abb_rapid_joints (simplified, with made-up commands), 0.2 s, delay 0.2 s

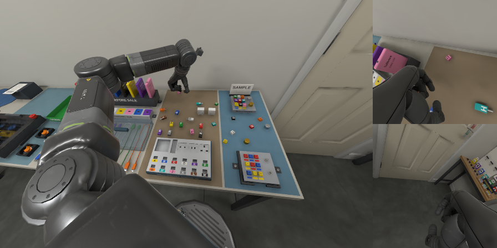R joints 102 107 -89 128 71 -65 37, 360 -457 123, 0 0 -100, 98 -20 0, 10, tips 18 29 107, 18 65 108, 7 43 74, -10 40 66, -21 39 59. L joints 102 59 -95 89 72 -99 113, 519 415 91, -3 -25 -97, -9 -97 25, 11, tips 18 -28 107, 18 -65 108, 6 -44 74, -10 -40 66, -22 -39 59. Torso joints 219. Base. Head 37 46. Camera 111 49 500, 47 42 -77, 60 -80 -7
T_ROB_R: MoveAbsJ [101.7,106.8,-88.8,128.4,71.1,-65.2,37.0], v10, fine, tool0;
T_ROB_R: g_MoveTo 10.4;
T_ROB_R: Set_thumb [17.7,28.7,106.8];
T_ROB_R: Set_index [17.5,64.7,107.6];
T_ROB_R: Set_middle [6.5,43.5,74.1];
T_ROB_R: Set_ring [-10.0,40.4,66.3];
T_ROB_R: Set_little [-21.1,39.2,59.3];
T_ROB_L: MoveAbsJ [101.5,59.4,-95.0,88.9,71.8,-98.7,112.7], v10, fine, tool0;
T_ROB_L: g_MoveTo 10.9;
T_ROB_L: Set_thumb [17.5,-28.4,106.8];
T_ROB_L: Set_index [17.5,-64.9,107.6];
T_ROB_L: Set_middle [5.8,-43.7,74.2];
T_ROB_L: Set_ring [-10.1,-40.1,65.8];
T_ROB_L: Set_little [-21.5,-39.2,59.2];
Set_torso [218.8];
Set_base [0.0,0.0,0.0];
Set_head [37.3,45.8];

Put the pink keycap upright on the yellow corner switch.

T_ROB_R: g_MoveTo 10.7;
T_ROB_R: Set_thumb [17.7,28.8,106.7];
T_ROB_R: Set_index [17.4,64.5,107.6];
T_ROB_R: Set_middle [6.5,43.6,74.3];
T_ROB_R: Set_ring [-10.1,40.6,66.3];
T_ROB_R: Set_little [-20.8,39.1,59.2];
T_ROB_L: MoveAbsJ [100.9,59.8,-94.1,80.9,71.1,-98.3,109.5], v200, fine, tool0;
T_ROB_L: Set_thumb [17.5,-28.8,106.8];
T_ROB_L: Set_index [17.4,-64.7,107.5];
T_ROB_L: Set_middle [6.2,-43.9,73.8];
T_ROB_L: Set_ring [-10.1,-40.0,65.8];
T_ROB_L: Set_little [-21.2,-39.2,59.2];
Set_base [0.0,0.1,0.0];
